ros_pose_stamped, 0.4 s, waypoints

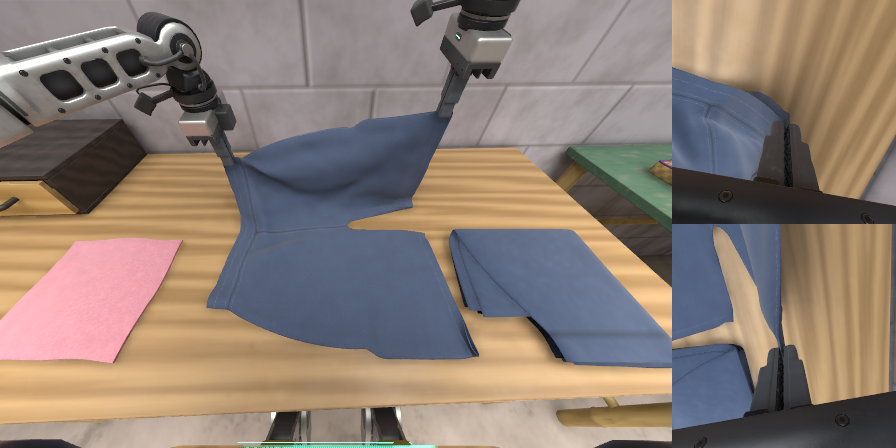R 556 -202 1059, 14 0 -99, 99 4 14, 3. L 559 241 952, 13 0 -99, 99 3 13, 3. Base. Head 0 48. Camera 119 0 1225, 67 0 -74, 0 -100 0
right_pose: {position: {x: 0.5560, y: -0.2017, z: 1.0588}, orientation: {x: 0.692, y: 0.719, z: 0.050, w: 0.048}}
right_gripper: {position: 0.0028}
left_pose: {position: {x: 0.5593, y: 0.2405, z: 0.9515}, orientation: {x: 0.693, y: 0.718, z: 0.047, w: 0.048}}
left_gripper: {position: 0.0033}
base: {forward: 0.0000, left: 0.0000, turn_left: 0.000}
head: {pan: 0.001, tilt: 0.839}

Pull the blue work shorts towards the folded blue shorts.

right_pose: {position: {x: 0.5512, y: -0.2043, z: 1.0226}, orientation: {x: 0.690, y: 0.718, z: 0.060, w: 0.060}}
right_gripper: {position: 0.0057}
left_pose: {position: {x: 0.5199, y: 0.2380, z: 0.9471}, orientation: {x: 0.691, y: 0.718, z: 0.062, w: 0.059}}
left_gripper: {position: 0.0050}
